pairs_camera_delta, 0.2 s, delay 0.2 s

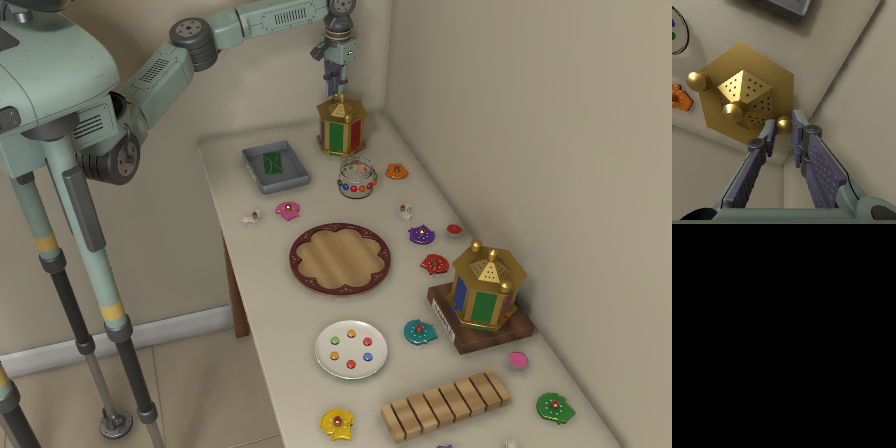R 3 -354 1715, -2 75 66, -69 -49 54, 19. Base. Camera 1775, 2 -75 -66

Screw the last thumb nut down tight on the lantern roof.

position x=-1 y=+0 z=+0 rotation rx=+0.0 ry=-1.2 rz=-0.6 grip=+15 | base forward=+0 left=+0 turn_left=+0.0
